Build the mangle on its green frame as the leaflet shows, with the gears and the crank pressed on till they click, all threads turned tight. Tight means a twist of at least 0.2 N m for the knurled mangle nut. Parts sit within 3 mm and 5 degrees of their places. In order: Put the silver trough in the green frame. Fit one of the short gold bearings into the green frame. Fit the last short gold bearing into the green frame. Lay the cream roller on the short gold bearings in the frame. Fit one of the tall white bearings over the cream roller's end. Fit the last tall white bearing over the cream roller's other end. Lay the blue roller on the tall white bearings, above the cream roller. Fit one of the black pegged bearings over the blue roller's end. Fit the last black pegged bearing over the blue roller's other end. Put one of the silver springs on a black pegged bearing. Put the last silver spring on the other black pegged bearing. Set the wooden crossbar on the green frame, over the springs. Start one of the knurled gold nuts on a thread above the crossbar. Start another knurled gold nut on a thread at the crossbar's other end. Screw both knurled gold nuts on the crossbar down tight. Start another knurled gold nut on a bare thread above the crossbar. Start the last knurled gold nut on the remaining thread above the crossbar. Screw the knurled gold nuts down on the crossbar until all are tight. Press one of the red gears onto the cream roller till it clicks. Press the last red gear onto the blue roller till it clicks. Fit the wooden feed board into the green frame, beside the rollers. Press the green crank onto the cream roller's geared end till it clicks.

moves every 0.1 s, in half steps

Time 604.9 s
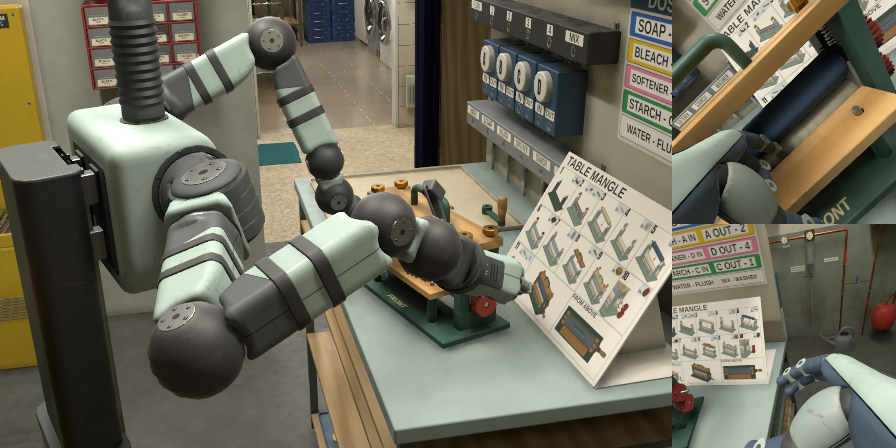C522 R544615486493559581598518495057t512504604i520574605m505574605r492534555e464597418 L525664599516598492412511453039t512496605i518419605m505470561r490421603e469556603

Lr501499501e498504513
Lr501498500e492514542
L497504503501500502500r501497500e485526567
Lr500498499e482536577
Le479542574
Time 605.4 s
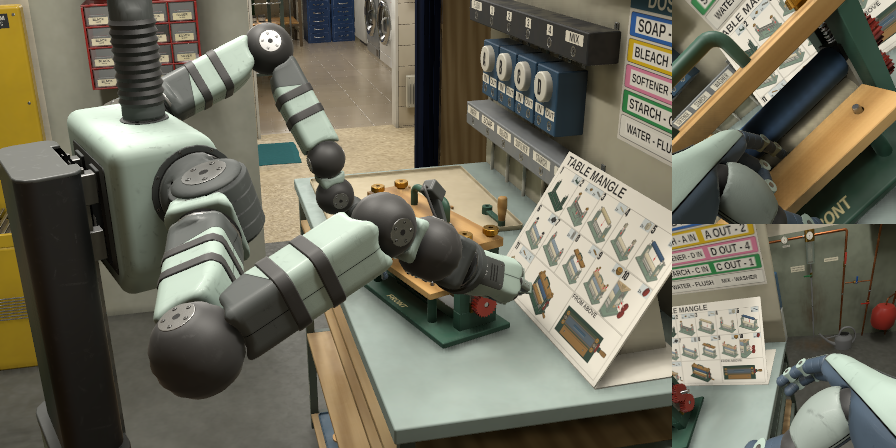C522 R544615486493559581598518495057t512504604i520574605m505574605r492534555e464597418 L525664599516598492412510453039t512496605i518419605m505470561r491420603e467561615

Lr498498498e479548567
Lr497498498e479554561
L497502503e476556558
Le476560551
Lr499498501e476564545
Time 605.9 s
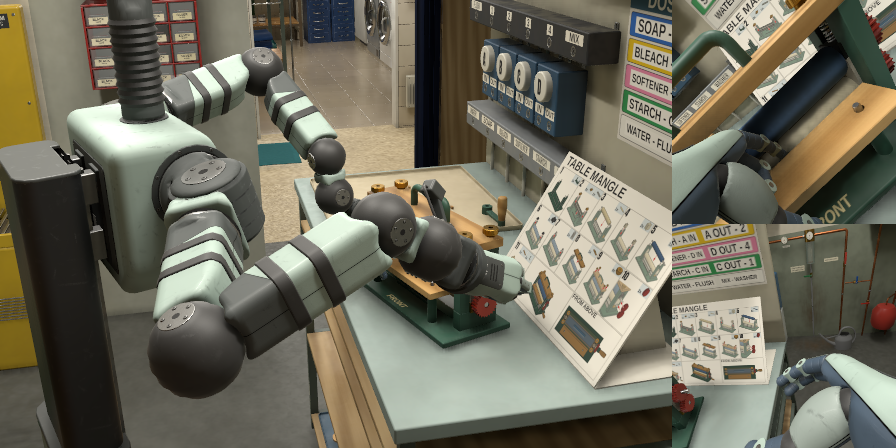C522 R544615486493559581598518495057t512504604i520574605m505574605r492534555e464597418 L525664599516598492412510453039t512496605i518419605m505470561r489419601e461575631

L498504501r501502502e476564537
R504500511496500499500 L496502501r502503502e484542524
R515500527489502499500 L496498501503500495500t500499500e496512508
R520498544484502501500 L497494499504500492500t500497500r501500500e504496499
R520498559479502500500 L497496497504500492500r500498499
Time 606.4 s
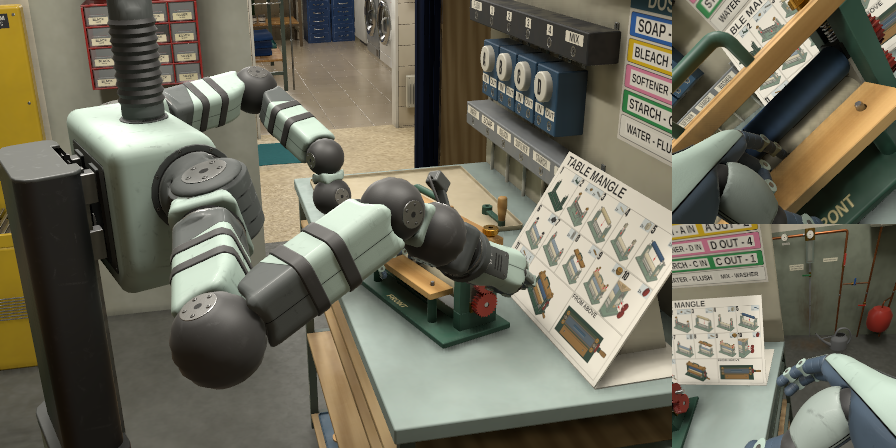C522 R547615491494564576598518493057t512504604i520574605m505574605r492534555e471594418 L525663600519598494412514454038t512495605i518419605m505470561r490420603e457583636

R514498558480504498500 L490488495502500493500r500497498
R504498547485502498500 L478480490t500497500r499499499
R496498528491502499500 L463472482t500497500
L452470473t500497500
R498500501500500500500 L459456477t500497500
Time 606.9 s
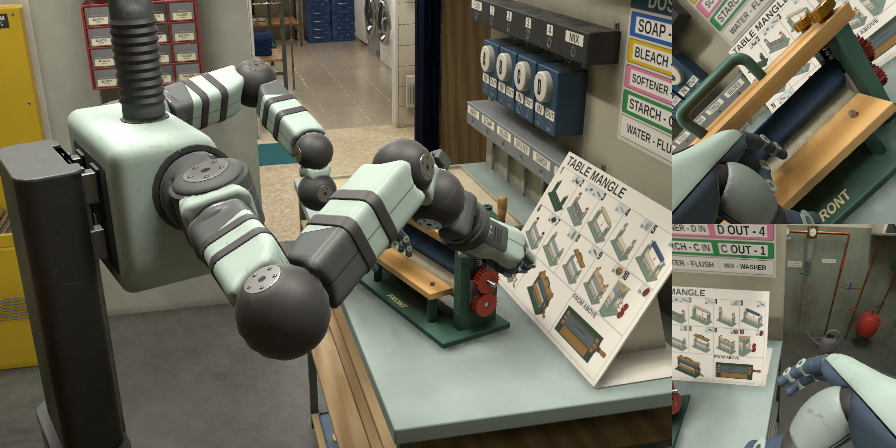C522 R549615501496573568598516489057t512504604i520574605m505574605r492534555e484590421 L518657596522597495413517454034t512491605i518419605m505470561r489419602e457579636

L477438486499500504500
L491414497496500508500
L494400502496500508500e471412494
L484406522496500508500e449418510
L467424550498500507500e425448536
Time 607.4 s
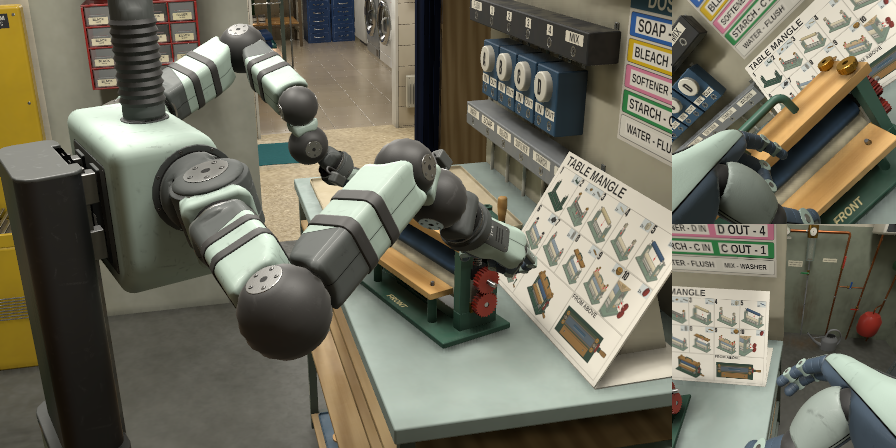C522 R549615501495573569598516489057t512504604i520574605m505574605r492534555e485590422 L514635596517598493412511453032t512489605i518419605m505470561r489419602e451561635

L455448577500500506500e406480556
L449468593e396502562
L444478597501500504500e391512555
L441480594502500506500e391520546
L436480589e388528537
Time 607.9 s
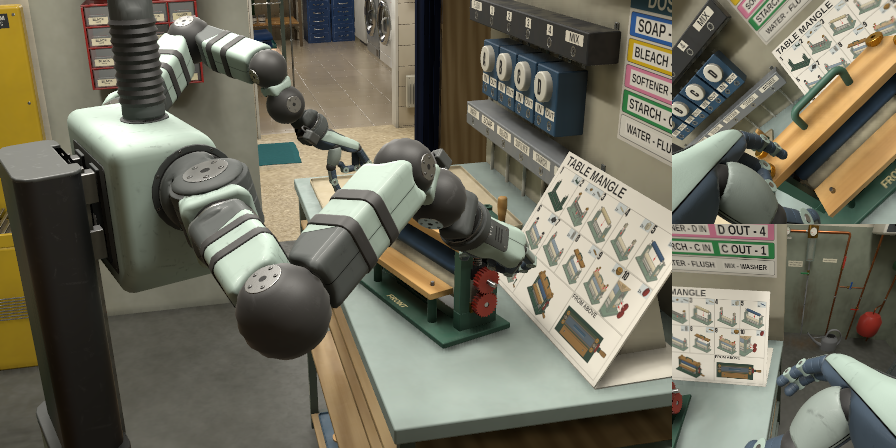C522 R549615501495573569598516489057t512504604i520574605m505574605r492534555e485590422 L501625619512599493412508453032t512489605i518419605m505470561r489419602e423561650

L430480585503498503500e387530529
L422480579503498503500e388534518
L416480572502500506500
L411480565502500506500
L408480560
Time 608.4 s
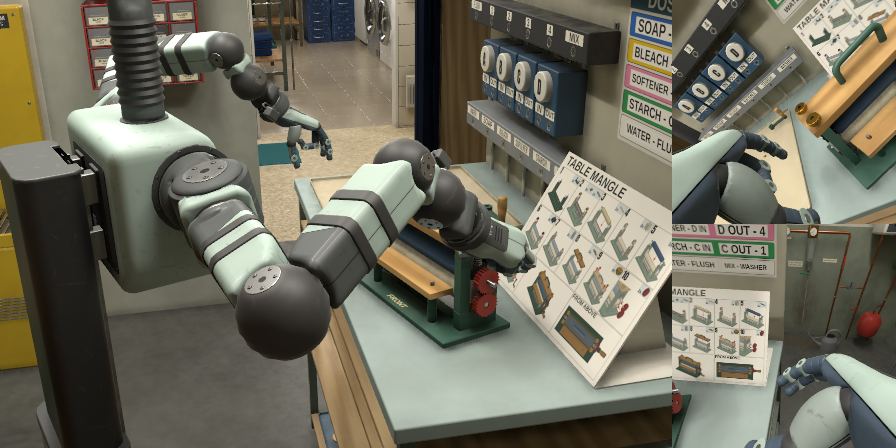C522 R549615501495573569598516489057t512504604i520574605m505574605r492534555e485590422 L480620640509599495412505453032t512489605i518419605m505470561r489419602e393571654

L409482558501500504500
L410484555501500504500
L433488540501500504500
L464494519
L486498509
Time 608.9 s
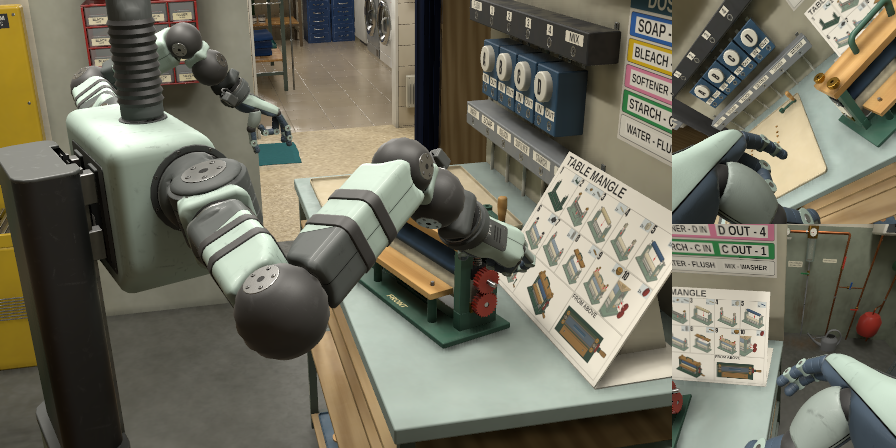C522 R549614501496573569598516489057t512504604i520574605m505574605r492534555e485590422 L461615652507600496412504453032t512489605i518419605m505470561r489419602e375583651

L490500507
L487500506
L485500507
L486498509501500502500
L492498507
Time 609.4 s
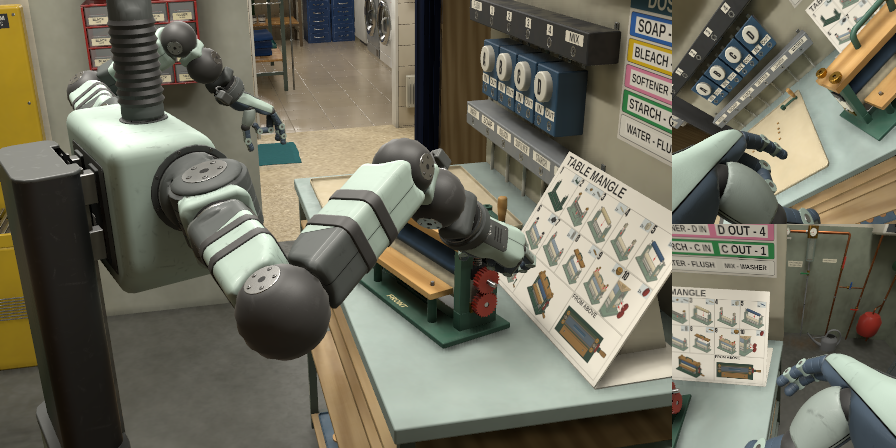C522 R549615501496573569598516489057t512504604i520574605m505574605r492534555e485590422 L459615654506600496412504453032t512489605i518419605m505470561r489419602e373585650

hold
hold
hold
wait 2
B503503503
B508509509
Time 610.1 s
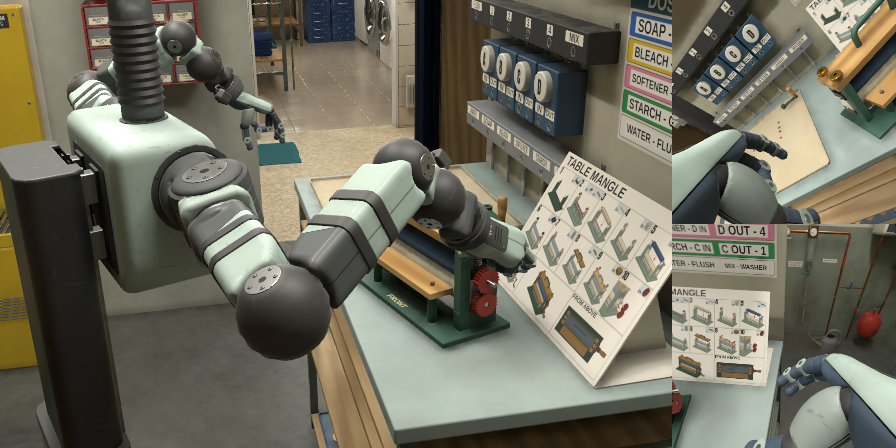C522 R549615501495573569598516490057t512504604i520574605m505574605r492534555e485590422 L458614654506600496412503453032t512489605i518419605m505470561r489419602e373585650

R499502503 B515517516
B522524523
B528531530
B532537536
B536543540
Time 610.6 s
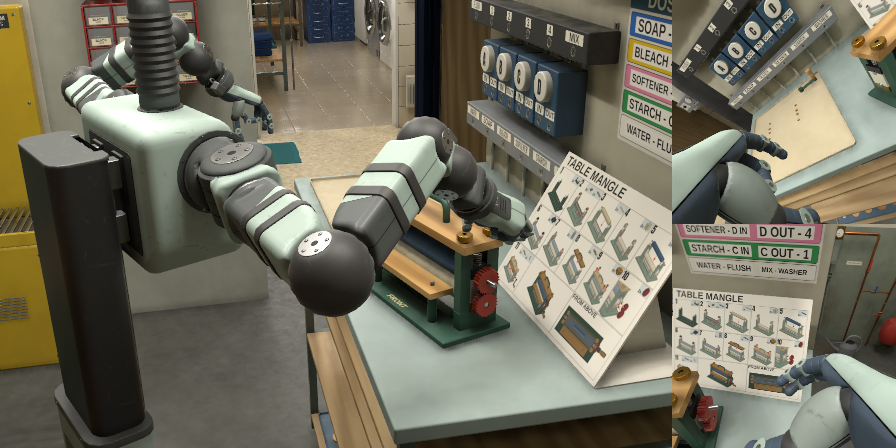C522 R555615532489572568599516499057t512504604i520574605m505574605r492534555e498590447 L449615676506600497417503445032t512489605i518419605m505470561r489419602e365585664

B539547544
B542550547
B544551549
B545553550
B545553551
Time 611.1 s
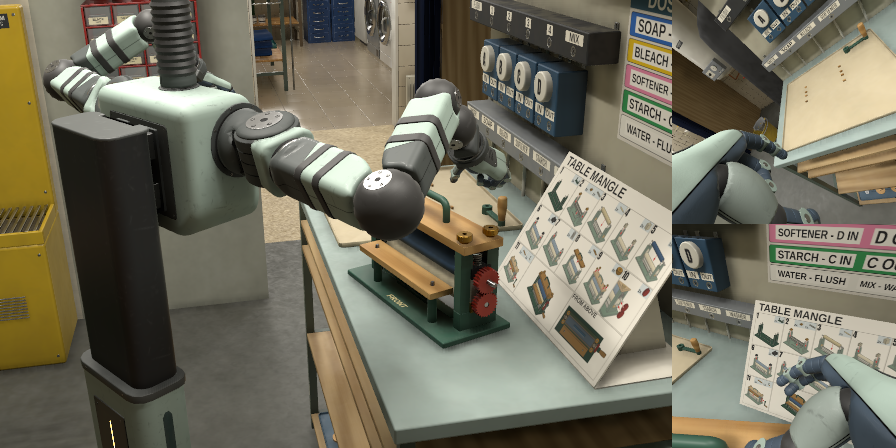C522 R556615591477573565597516516057t512504604i520574605m505574605r492534555e515590497 L428615714507600498427503431032t512489605i518419605m505470561r489419602e347585687

B544552549
B542549547
B539546544
B535541540
B531536534
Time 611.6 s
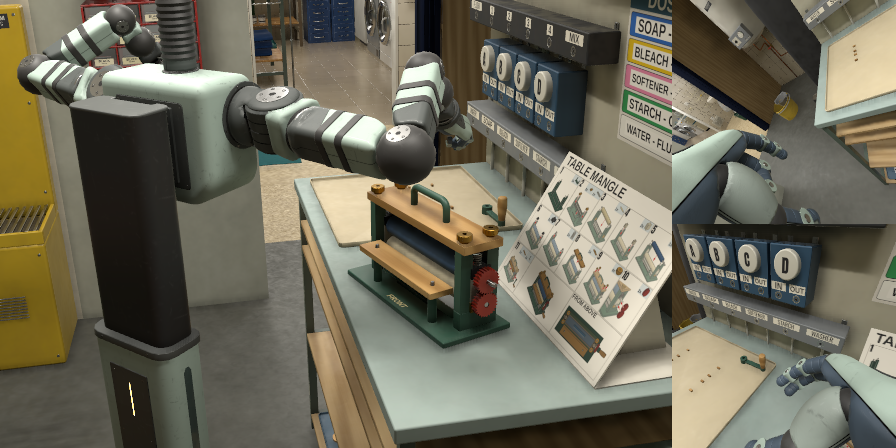C522 R549615643467573560594516531057t512504604i520574605m505574605r492534555e524590547 L403615744507600499439503421032t512489605i518419605m505470561r489419602e326585706

B526530528
B520523522
B514516516
B508508509
hold
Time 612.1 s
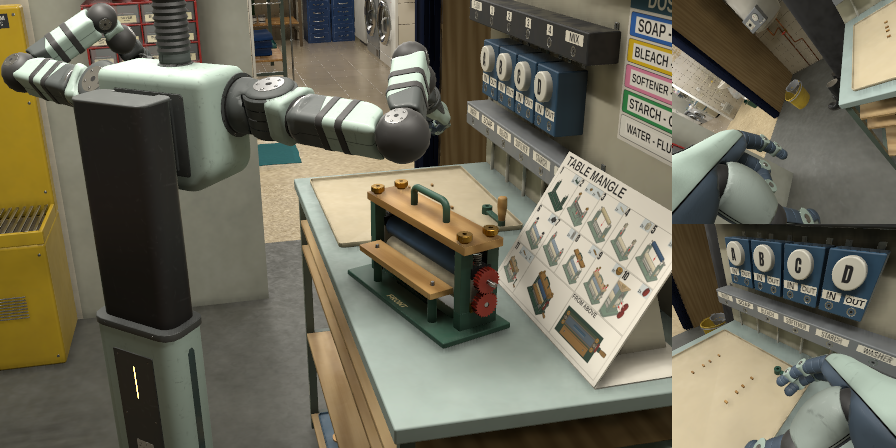C522 R541615671462573557591516539057t512504604i520574605m505574605r492534555e525590570 L386615760507600499446503416032t512489605i518419605m505470561r489419602e315585713

hold
hold
hold
hold
hold
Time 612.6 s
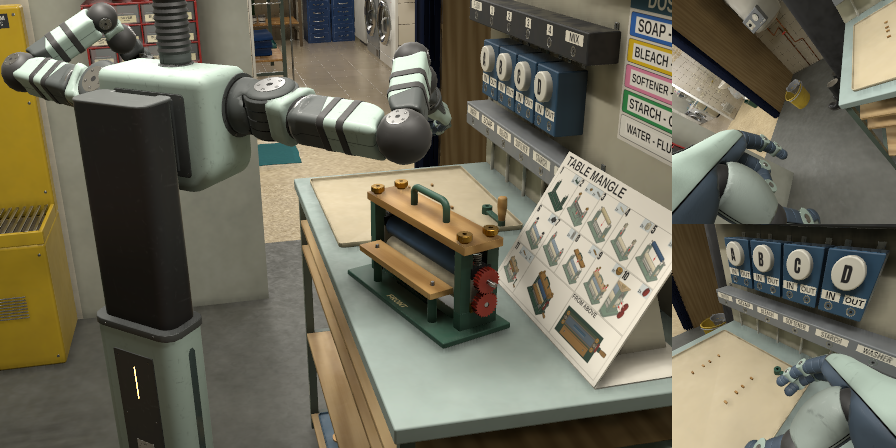C522 R542615671462573557591516539057t512504604i520574605m505574605r492534555e525590570 L387615759507600500446503416032t512489605i518419605m505470561r489419602e316585713

hold
hold
R514514510495500497500t500504500i500497500m500497500
R530530524487502493500t500507500i500493500m500493500
R547544538482504489500t500510500i500491500m500490500
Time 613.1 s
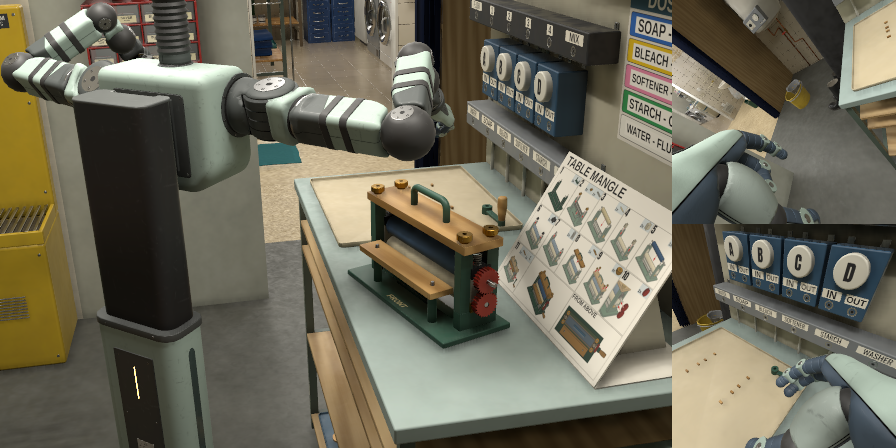C522 R545617673464576555591516538051t512508604i520571605m505571605r492534555e528589573 L387615759507600500446503416032t512489605i518419605m505470561r489419602e316585713

R558554545477504486500t500511500i500489500m500489500
R563560549474504485500t500511500i500489500m500490500
R564562551474504485500t501504499i500497499m500498499
R566562551476504484500t500498500i500499500m500499500
R566562551476504482500t500499500i500498500m500498500
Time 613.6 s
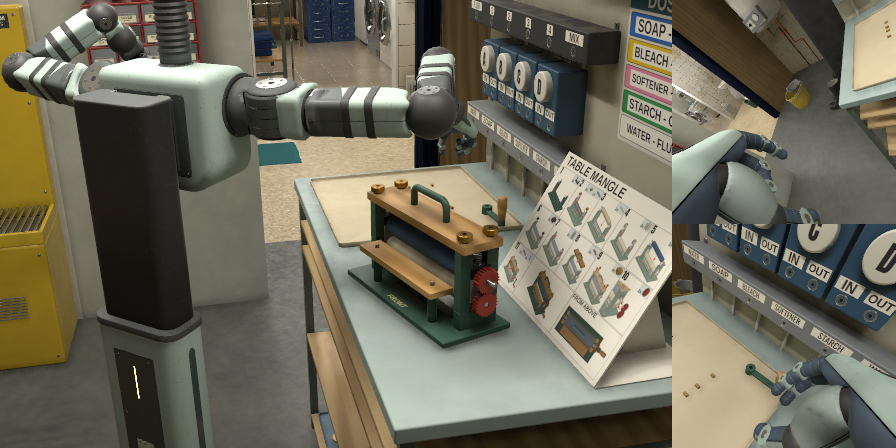C522 R562633686476590537594512532030t513518604i520560605m505560605r492534555e539586595 L387615759507600500446503416032t512489605i518419605m505470561r489419602e316585713

R566562551474504483500i499500500m500500501
R564562551474504483500t501511498i499495499m500496499r500500499
R564562551474504485500t500501500i500499500m500499500r500500501
R566562551476504484500t500500501i500501500r500500501e502516606
R563562549476504484500t500506499i500497500m500496499r500500499e495520611
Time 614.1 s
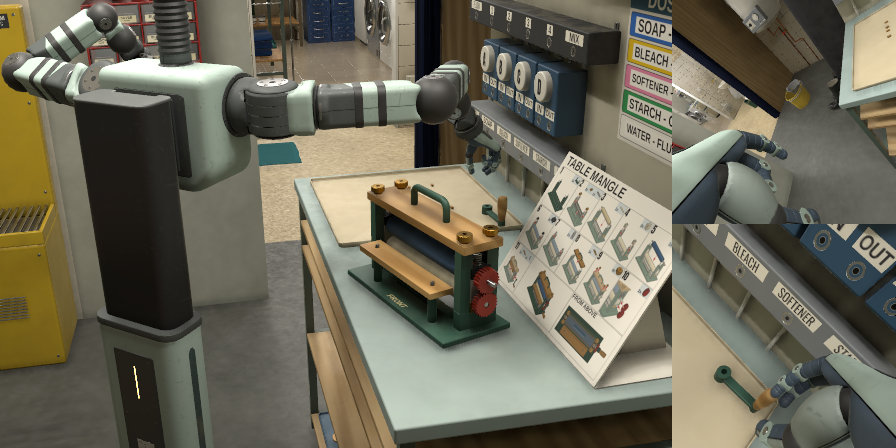C522 R579648698489598517596506528023t513522604i520557605m505558605r492534555e543588622 L387615759507600500446503416032t512489605i518419605m505470561r489419602e316585713

R558558547476504484500t500500501i501500500m500499500r500500499e483518614
R547544538481504487500e478518597
R533530525488502489500t500497501m500502501r500500501
R518516511494502494500
Ri499500500
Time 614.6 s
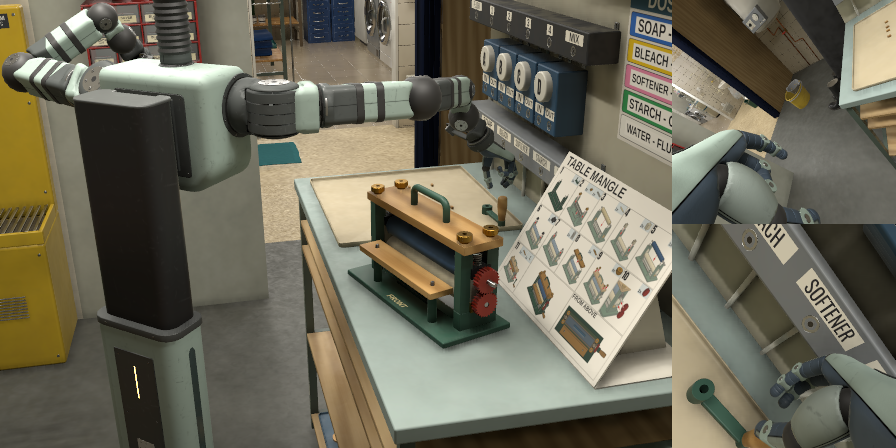C522 R592660707500600499597500524023t513521605i521557605m505557605r492534555e538592644 L387615759507600500446503416032t512489605i518419605m505470561r489419602e316585713

hold
hold
hold
hold
R499518503
R498540507503500501500
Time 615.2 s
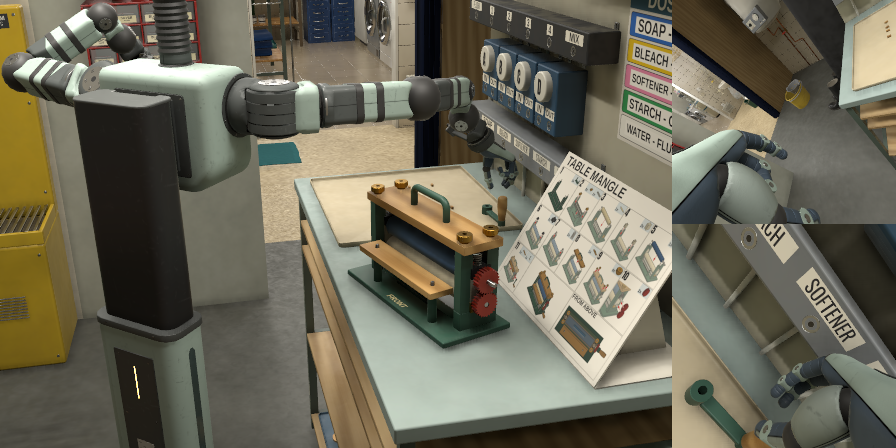C522 R592662707500600500597500524023t513521605i519557605m505557605r492534556e538592645 L387615759507600500446503416032t512489605i518419605m505470561r489419602e316585713

R497562511
R498572513
R499568509502502499500
R499558503
R499544498
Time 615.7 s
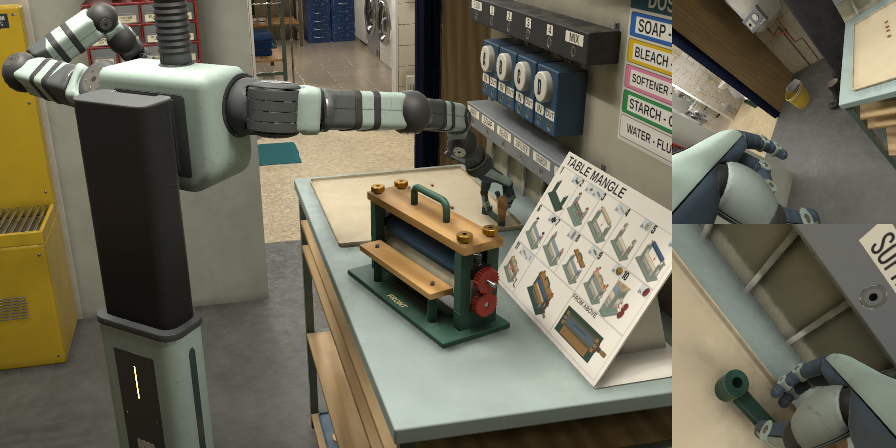C522 R592678710499600501597500523023t513521605i519557605m505557605r492534556e534601651 L387615759507600499446503416032t512489605i518419605m505470561r489419602e316585713

R499528498
R499514498
hold
hold
Rt500503500m500498500
Rt500506500i500496501m500495500
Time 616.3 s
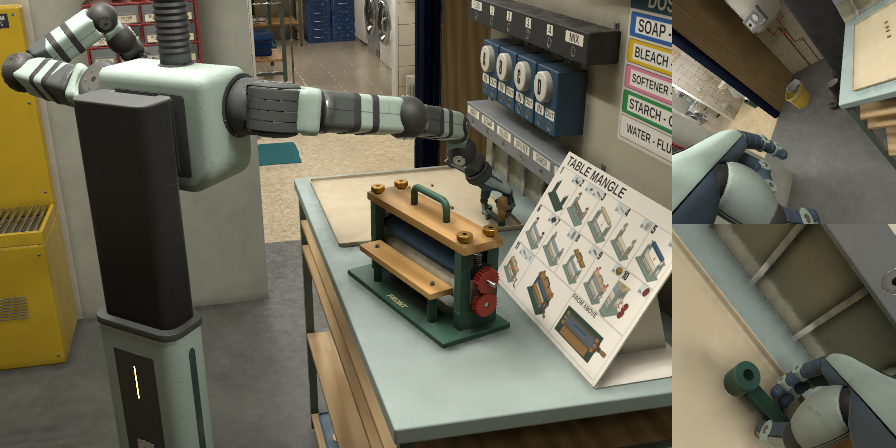C522 R592682710500600501597500523023t513522605i519557605m505557605r492534556e532604652 L387615759507600500446503416032t512489605i518419605m505470561r489419602e316585713

Rt500507500m500495500
Rt500507500i500495500m500494500
Rt500501499i500493499m500494499
Ri500493499m500499499
Rt500507498i500498499m500497499
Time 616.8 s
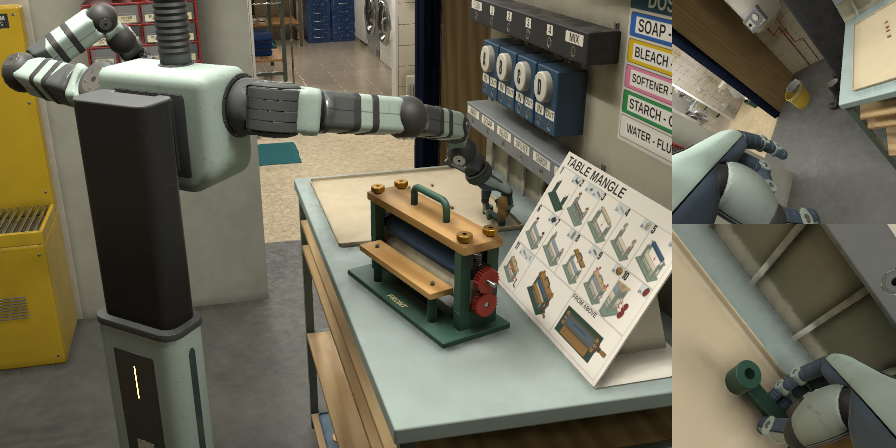C522 R592682710500600501597500523013t513525605i520551606m505551605r492534556e532604652 L387615759507600500446503416032t512489605i518419605m505470561r489419602e316585713

R497502499t501519495i499496498m500495498r500500498
Rt502527491i499492497m499490496
Rt503527489i498489496m499488494r500500497
Ri498488495
Rr500500498
R499498498r500500498
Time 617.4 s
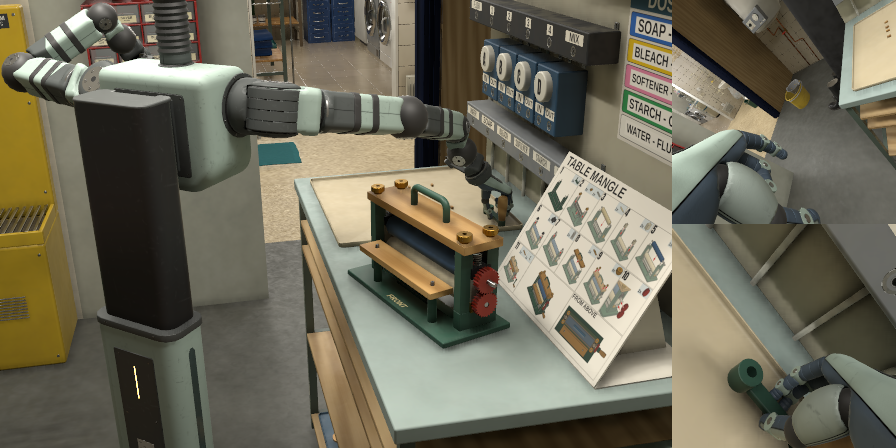C522 R592682710500600501597500523010t513528605i520552605m505551605r492534552e532604652 L387615759507600500446503416032t512489605i518419605m505470561r489419602e316585713

R499484498
R499464498r500500498
R499438498
R497420497501500502500r500500498
R484410497504496505500e524452461
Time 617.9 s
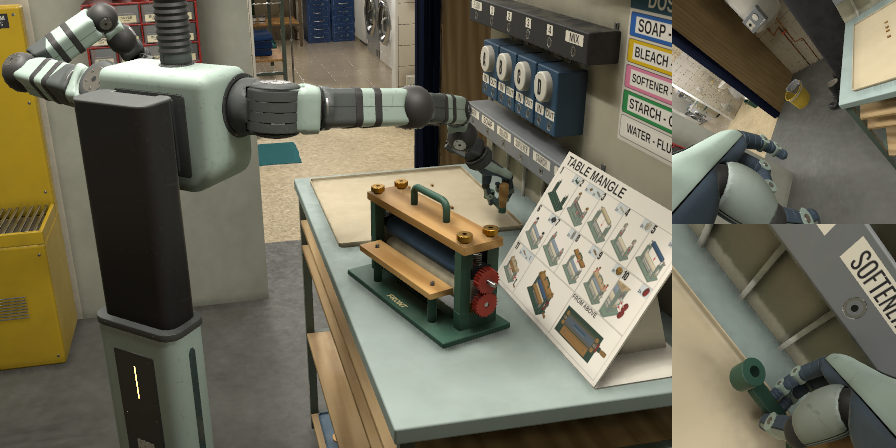C522 R592672710500600501597500523010t513528605i520552605m505551605r492534550e535596649 L387615759507600500446503416032t512489605i518419605m505470561r489419602e316585713

R467410494511492509500e525460440
R448420489517490516500r500501498
R433434485523488520500
R424444486524486522500
R422446486524484522500
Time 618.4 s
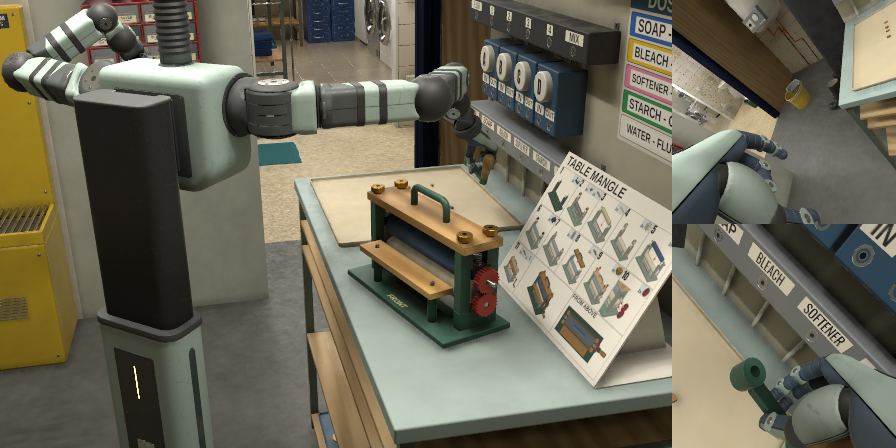C522 R577650708485597517594509533010t513528605i520552605m505551605r492535547e542588629 L387615759507600500446503416032t512489605i518419605m505470561r489419602e315585713

R421448487525484521500t502525489r500501500
R422450486525484521500
R423448488526484523500
R423448488526484523500
R422450486526484523500
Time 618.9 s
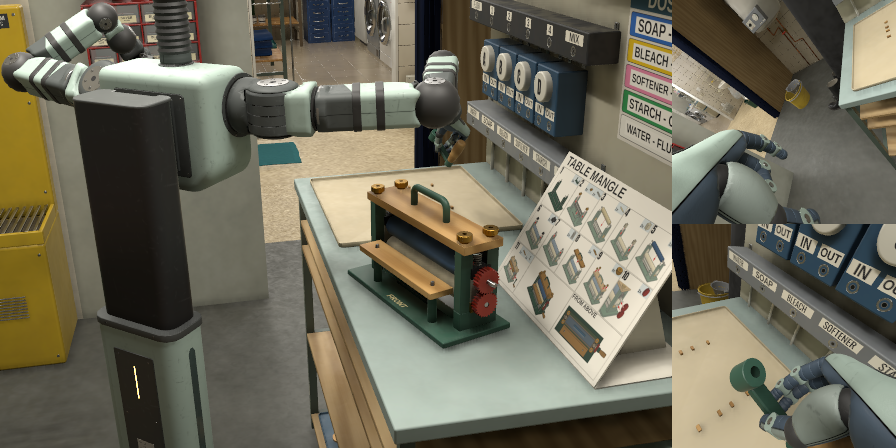C522 R556636706463586535586516549010t512529605i520551605m505551605r492536547e542587611 L387615759507600499446503416032t512489605i518419605m505470561r489419602e316585713

R423448488526484523500
R423448488524484522500
R423450488524484522500
R425452488525484521500
R431454488523486520500
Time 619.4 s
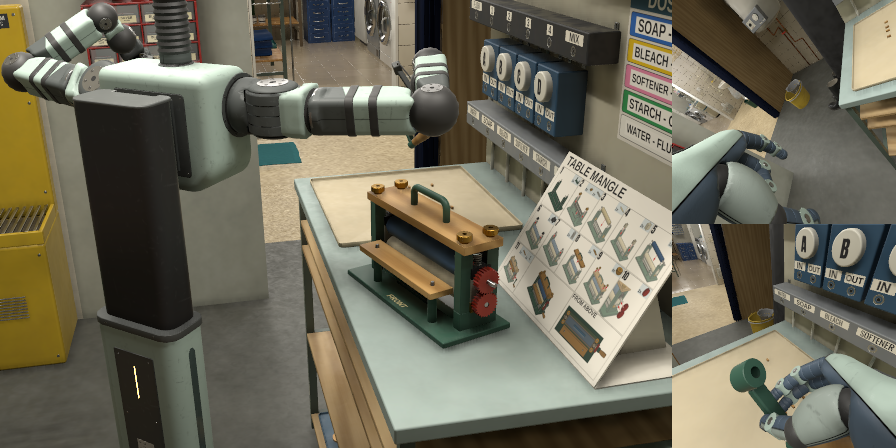C522 R535621704442568546574519565010t512529605i520551605m505551605r492536547e540587597 L387615759507600499446503416032t512489605i518419605m505470561r489419602e316585713

R445464492517490516500
R460474493514492512500
R480488496
R493498498
hold
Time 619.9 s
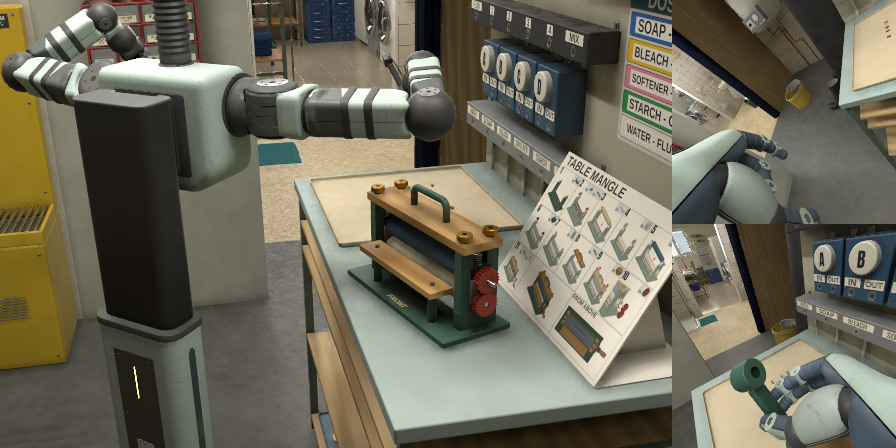C522 R526615702434557549568519571010t512529605i520551605m505551605r492536547e538587592 L387615759507600500446503416032t512489605i518419605m505470561r489419602e316585713

hold
hold
hold
R499500496
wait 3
R499486498 L499500498500506500500
R499474498 L499498498501514502500
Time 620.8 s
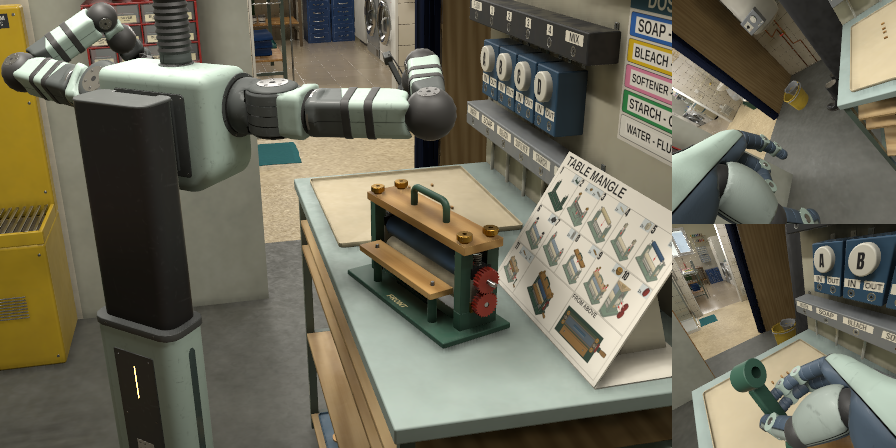C522 R526613702434557549568519571010t512529605i520551605m505551605r492536547e538587592 L387615759507600499444503417032t512489605i518419605m505470561r489419602e315585713

R499480498 L499496498501524504500
L499494498501528504500
L499492498501530504500
L499492498502532506500
L499494498502532506500
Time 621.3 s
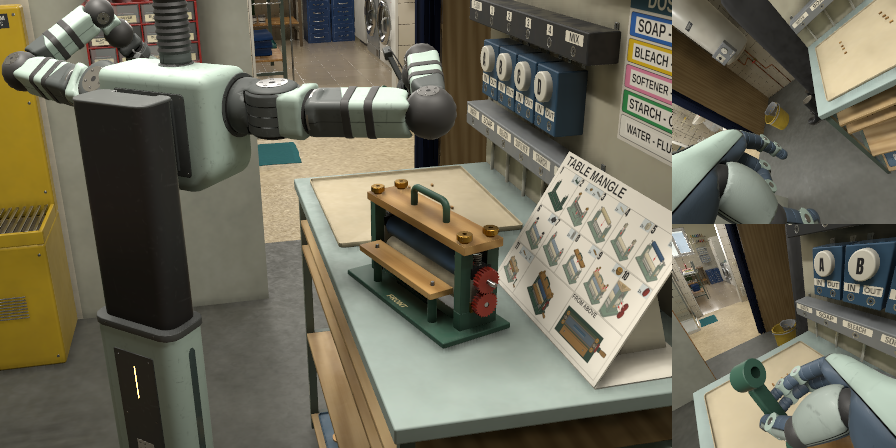C522 R526611702434557549568519571010t512529605i520551605m505551605r492536547e538586592 L387612759502600499424501436032t512489605i518419605m505470561r489419602e316585714

L499494498501530504500
L499496498501524502500
L499498498501516502500
L499500498501508502500
Rt504525489i498488496m500487493
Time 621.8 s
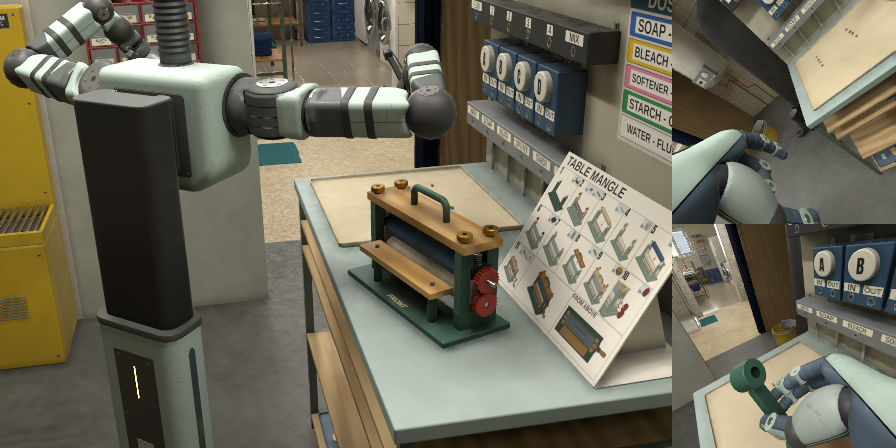C522 R526611702434557549568519571010t512529605i520551605m505551605r492536547e538586592 L387611759500600500414500449032t512489605i518419605m505470561r489419602e317583715

hold
hold
B498498499
B492492497
B484484493
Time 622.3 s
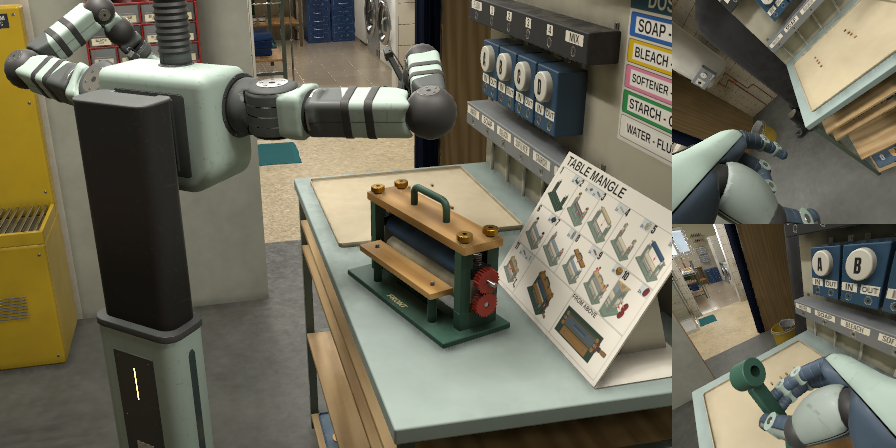C522 R527611701434558549569519570010t513529605i519552605m506551605r492536547e538586590 L388612758500600500414500449032t512489605i518419605m505470561r489419602e317583713

R501498489 B475476489
B468469486
B461462484
B457458482
B454455480
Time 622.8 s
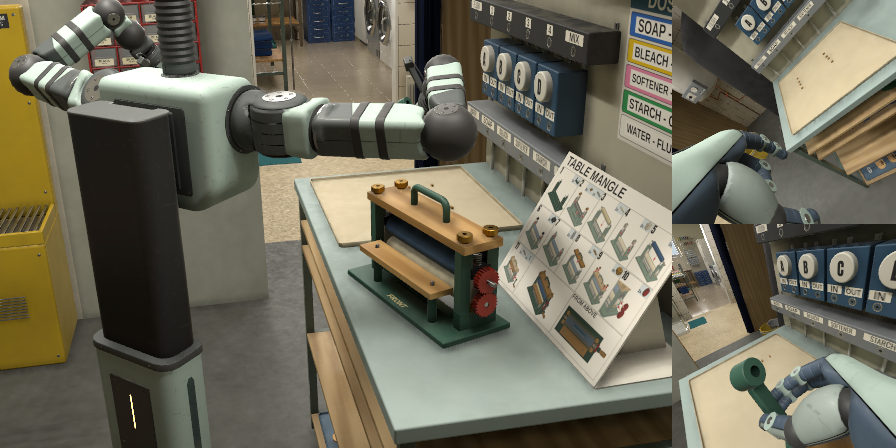C522 R537611666437557553573519566010t513529605i519552605m506551605r492536547e542586559 L402611731500600500411500454032t512489605i518419605m505470561r489419602e327583694

L499500496 B452454479
B452455479
B454457480
B459460482
B464465485
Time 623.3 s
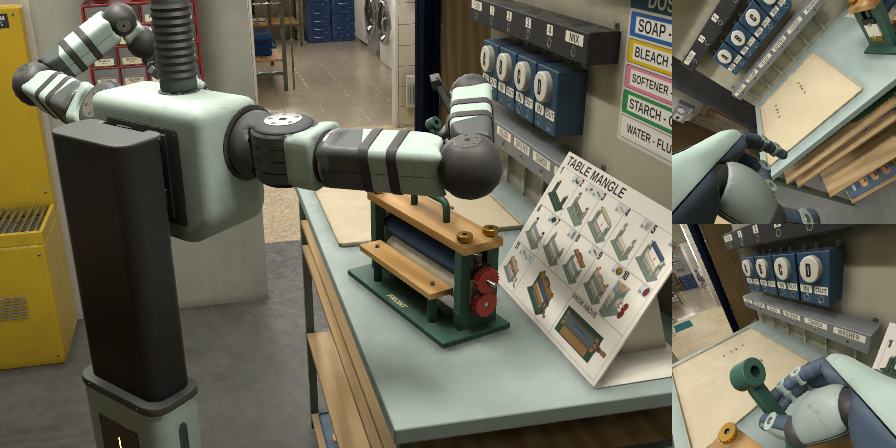C522 R546611627441557557577519561010t513529605i519552605m506551605r492536547e544586517 L416611701500600500408500460032t512489605i518419605m505470561r489419602e340583667

B470471487
B478478490
B487486494
hold
hold
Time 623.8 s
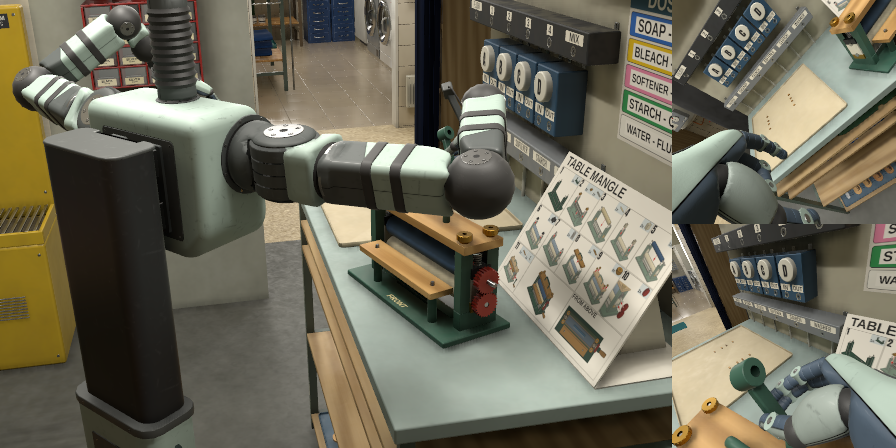C522 R550611609443557559579519559010t513529605i519552605m506551605r492536547e544586499 L422611687500600500407500463032t512489605i518419605m505470561r489419602e345583655

hold
hold
hold
hold
hold
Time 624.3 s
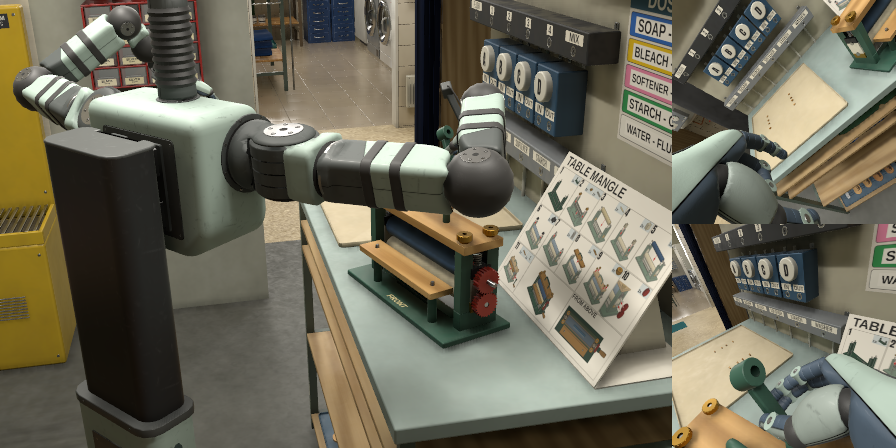C522 R550611609443557559579519559010t513529605i519552605m506551605r492536547e544586499 L421611688500600500407500463032t512489605i518419605m505470561r489419602e345583655

hold
R506504477503502501500
R514506452506502500500
R522508424511504501500
R528510408513504502500
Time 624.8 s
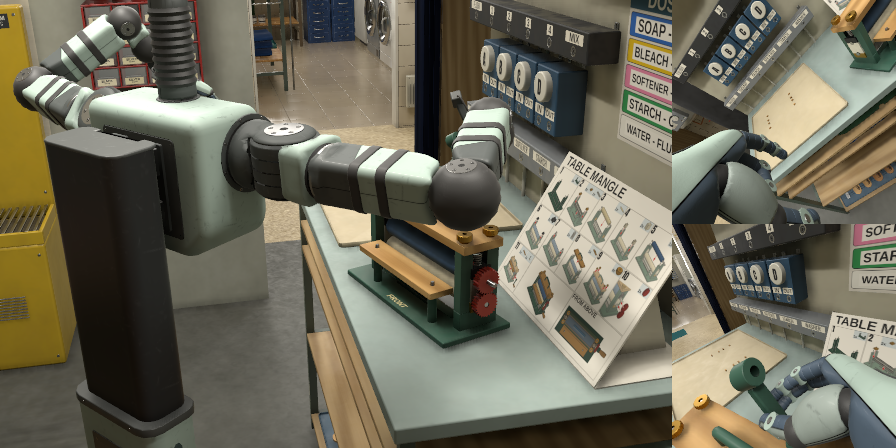C522 R553612598444553563580516558010t513529605i519552605m506551605r492536547e538587490 L421611688500600500407500463032t512489605i518419605m505470561r489419602e345583655

R532512400515506502500
R532514400515506502500
R532514400515504502500
R534514399516504503500
R534520399516506503500
